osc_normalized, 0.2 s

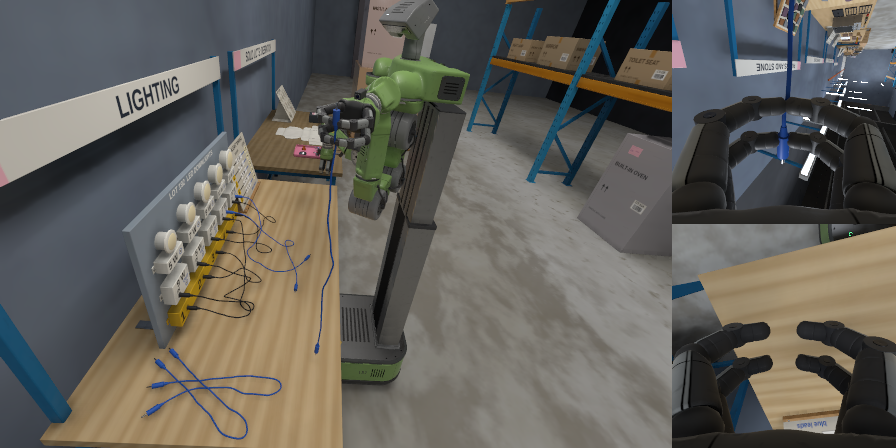R 271 -484 919, 0 0 -100, 18 98 0, 22, tips 18 -19 131, 18 19 131, -18 19 131, -18 -20 131. L 276 577 1461, 45 88 -13, -89 45 0, 0, tips 19 7 131, 18 -5 131, -18 -11 129, -18 11 129. Base. Camera 293 1166 1636, -6 -84 -54, -100 1 10

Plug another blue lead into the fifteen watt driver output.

[0.000, 0.000, 0.000, 0.000, 0.000, 0.000, 0.65, 0.000, 0.000, 0.000, 0.000, 0.000, 0.000, 0.000, 0.000, 0.000, 0.000, 0.000, 0.000, 0.000, 0.000, 0.000, 0.000, 0.000, 0.000, 0.99, 0.000, 0.000, 0.000, 0.000, 0.000, 0.000, 0.000, 0.000, 0.000, 0.000, 0.000, 0.000, 0.000, 0.000, 0.000]
